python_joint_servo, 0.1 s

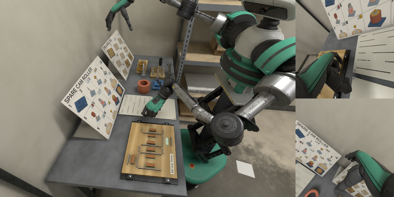R joints 106 24 -77 55 -107 82 -150, 655 -159 432, -3 1 -100, 100 0 -3, 96, tips 15 -12 123, 21 106 124, 4 106 125, -13 107 122, -28 104 102. L joints 54 33 -78 103 23 -94 101, 471 104 50, -2 -3 -100, -83 -56 3, 30, tips 16 -15 107, 16 -78 108, 6 -43 74, -10 -40 66, -22 -39 59. Torso joints 364. Base. Camera 506 624 657, -1 -73 -68, -100 -1 3
right.servo_j([1.851, 0.419, -1.350, 0.957, -1.869, 1.432, -2.618])
right.gripper.move(0.096)
right.move_thumb(0.015, -0.012, 0.123)
right.move_index(0.021, 0.106, 0.124)
right.move_middle(0.004, 0.106, 0.125)
right.move_ring(-0.013, 0.107, 0.122)
right.move_little(-0.028, 0.104, 0.102)
left.servo_j([0.950, 0.573, -1.358, 1.794, 0.409, -1.642, 1.756])
left.gripper.move(0.030)
left.move_thumb(0.016, -0.015, 0.107)
left.move_index(0.016, -0.078, 0.108)
left.move_middle(0.006, -0.043, 0.074)
left.move_ring(-0.010, -0.040, 0.066)
left.move_little(-0.022, -0.039, 0.059)
torso.move(0.364)
base.move(0.000, 0.000, 0.000)

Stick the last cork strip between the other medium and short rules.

right.servo_j([1.853, 0.419, -1.350, 0.955, -1.869, 1.433, -2.619])
left.servo_j([0.966, 0.538, -1.412, 1.836, 0.386, -1.596, 1.686])
left.move_middle(0.006, -0.044, 0.074)
left.move_little(-0.021, -0.039, 0.059)
torso.move(0.363)
